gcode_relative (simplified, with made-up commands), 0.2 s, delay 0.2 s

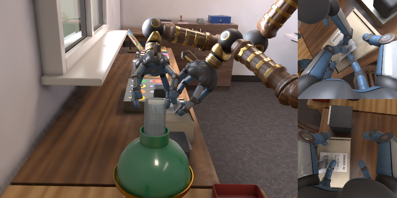R 616 38 134, -21 60 -77, 88 -23 -42, 135, tips 0 -78 179, 77 0 179, 0 76 179, -74 0 179. L 540 -31 105, 55 20 -81, 35 -94 0, 129, tips 0 74 179, 16 -1 178, 0 -75 179, -8 -1 177. Base. Camera 367 916 494, 27 -89 -37, -95 -30 2

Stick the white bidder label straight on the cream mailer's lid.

T1 G91 G1 X1.5 Y0.4 Z-0.1 A0.0 B0.0 C0.0 S134.8
T1 M100 (ring) -1.0 0.4 -0.1
T2 G91 G1 X-3.5 Y-1.0 Z-0.2
T2 M100 (ring) -2.7 0.0 0.5
